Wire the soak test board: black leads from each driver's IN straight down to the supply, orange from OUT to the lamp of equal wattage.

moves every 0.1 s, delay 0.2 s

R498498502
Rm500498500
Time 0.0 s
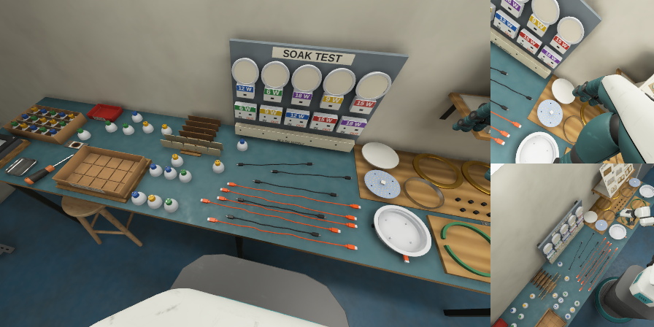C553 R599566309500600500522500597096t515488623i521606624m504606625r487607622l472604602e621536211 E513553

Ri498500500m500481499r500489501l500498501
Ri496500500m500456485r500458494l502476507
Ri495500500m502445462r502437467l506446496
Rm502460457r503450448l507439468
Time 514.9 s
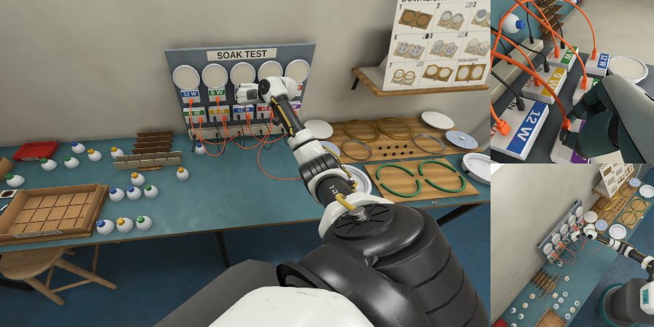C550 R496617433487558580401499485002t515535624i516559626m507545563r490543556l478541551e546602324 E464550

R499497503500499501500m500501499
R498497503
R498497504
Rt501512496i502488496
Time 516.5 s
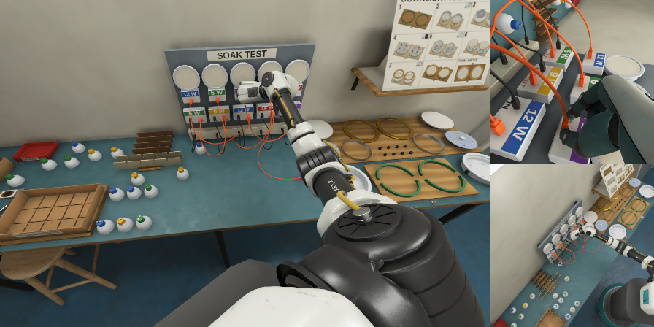C550 R496617436482558579402496481001t514536624i519558626m507545563r490543556l478541551e543598328 E464550

R500497501503498501500t505509497i499489496l500501499
R499497504
R499497504t504513496i501488496
Rt501516495i502486495
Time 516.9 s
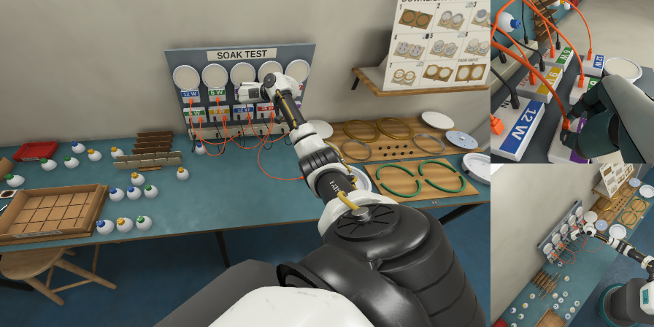C550 R496616437480555581402496478002t515534624i517558626m507545563r490543556l478542551e545599327 E464550

R499499501t500518494i502485494
Rt500519493i502483493
Rt501524491i504478491l500499501
R499499503501500499500t502526489i505475489
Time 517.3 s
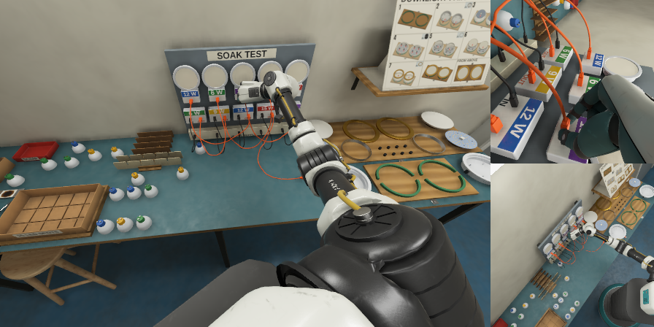C550 R496616438480555581402496478002t517535624i516558626m507545562r490543556l478542550e544598328 E464550

R498499505501500498500t502527489
R498499507500500498500t501526489l501500500
R497499508i505474489
hold
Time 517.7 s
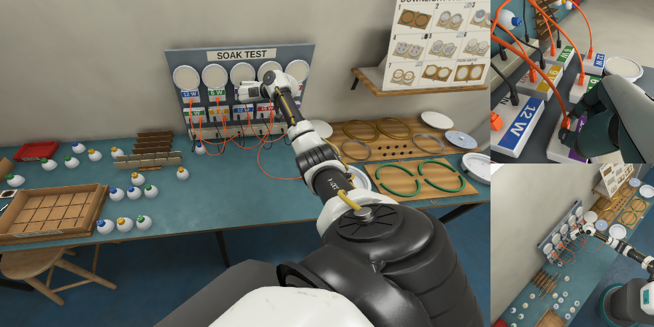C550 R496616439480555581403497478001t517535624i516558626m507545562r490543556l478541551e543597329 E464550

hold
R498500507
hold
hold
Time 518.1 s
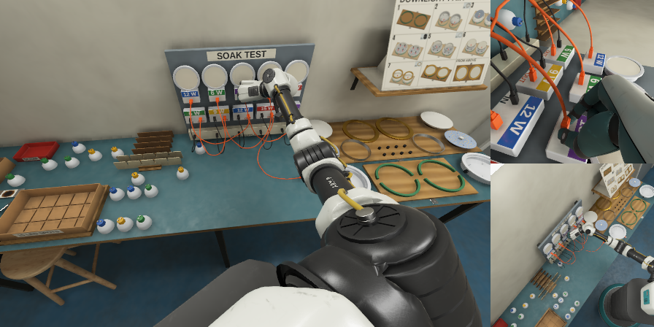C550 R496616440480556581403498478001t518535624i516558626m507545562r490543556l478542551e541596331 E464550

hold
Rt498524490i505473487
hold
hold
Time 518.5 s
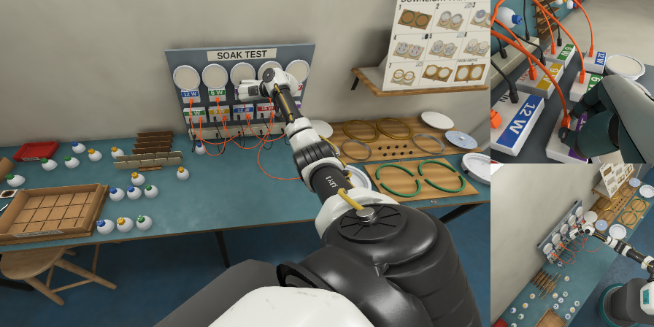C550 R496616440480556581402498478001t518537624i516559626m507545562r490543556l478542551e541596330 E464550

R499500504t499528488i506469485
R500500505t499531485i506466482
R500500506
Rt499531485i507465481
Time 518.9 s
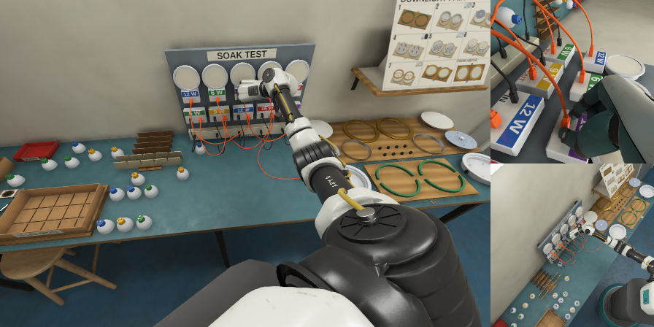C550 R496616440480556581402498478000t518537624i516559626m507545562r490543556l478542551e541596331 E464550

hold
hold
R500500503t498516494i503481493
R500499502t500499500i500499500
R500499501t500498500i500502500
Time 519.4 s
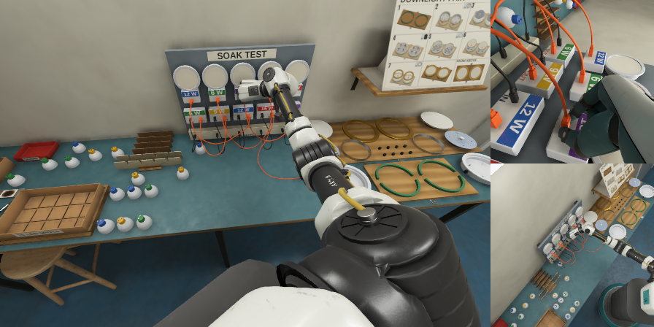C550 R496616441480556581403497478000t518537624i516559626m507545562r490543556l478542551e540595332 E464550

R500499499500500500500t500495500i500503499
R499499498t498492501i499506499m500500502r500499502l500499501
R499499497500502500500t497490501i499505499m500498506r500500504l501497503
R499500494500504499500t496489501i499503499m500499504r500499504l501498505
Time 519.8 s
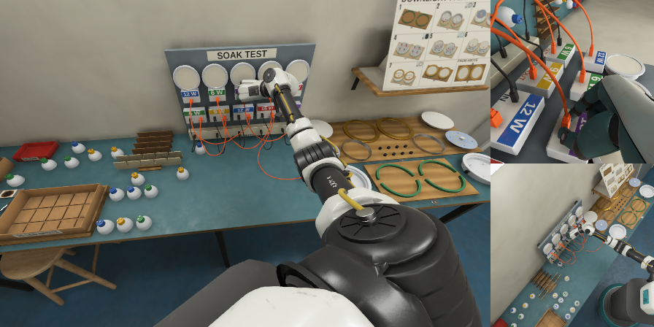C550 R496616440480556581403497478004t519535623i516563626m507545563r490543556l478542551e541596330 E464550

R499500490500506498500t496490501i500499500m499499506r500497504l500499503
R499500489500507498500t498498501m499501504r500498504l500500502
R499500489500507499500t499503500m500501504r500499505l500501503
R499499493t500504500m500500502
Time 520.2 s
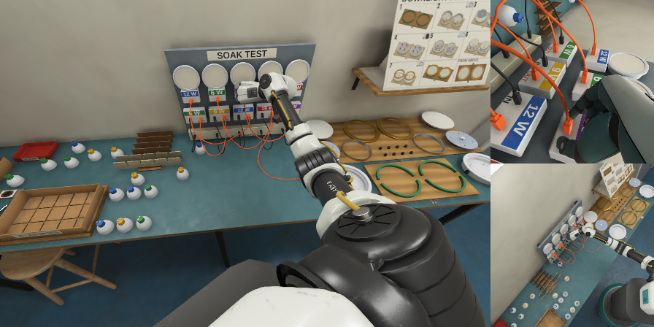C550 R496617437486556582401499484016t515524624i515567625m506544569r490540561l478539555e543599327 E464550

Rm500500502l501500502
Rm500500502l500500501
Rm500500502l500500501
Rt500505500i500494500m500499502l500499501
hold
Rt501505500i501494500
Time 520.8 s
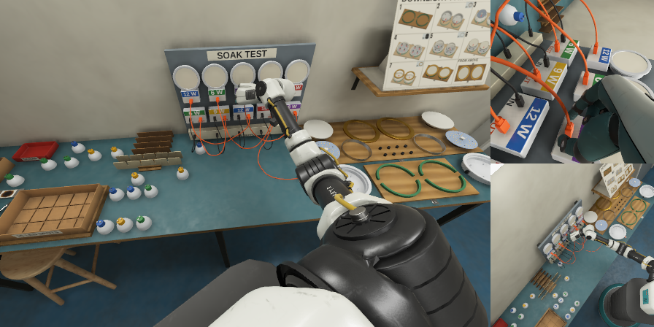C550 R496618435491556582401499489012t515528624i515566626m506544573r490540566l478540559e543603324 E464550

Rt500505500i501493500
Rt500505500i501493500
Rt501505499i501493498
Rt502517493i503483492m500500497r500500498l501501498
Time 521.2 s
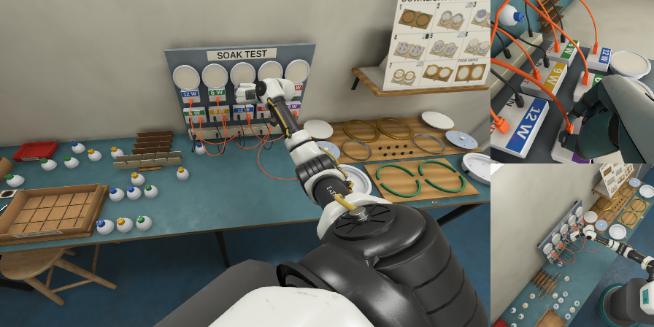C550 R496618435491556582401499489003t515533625i516559626m506543574r490540566l478539559e543603324 E464550

Rt503528488i505473486r500500497
Rt504530486i506471485m500500497r500500497l501501497
Rt503530486i506471485m500500497r500500497
R500497500t502525488i505474486m500500497r500500497l500500498
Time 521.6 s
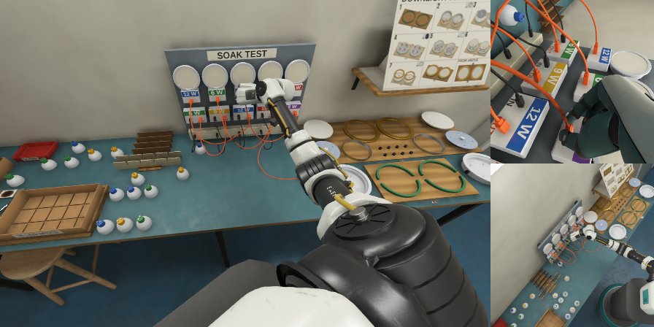C550 R496618435491556582401499489000t516535624i516556625m506543572r490540564l479539558e543603324 E464550

R500496502t503526488i506473486m500500497r500500497l500500498
R500496503m500500497r500500497l500500498
R500496505
R501497506t503527487i506472485m500500497r500501497l500501498
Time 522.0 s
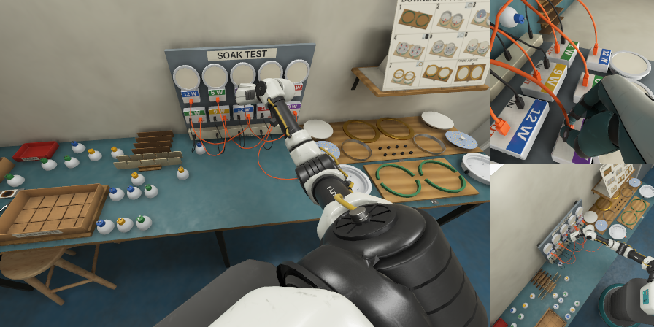C550 R496618435490557582401499489000t516539623i516554625m506544568r490540560l479540555e543603325 E464550

R501497508
R501497509m500500497l500501498
R500497511
R500497512502501499500m500501498r500501499l500501499
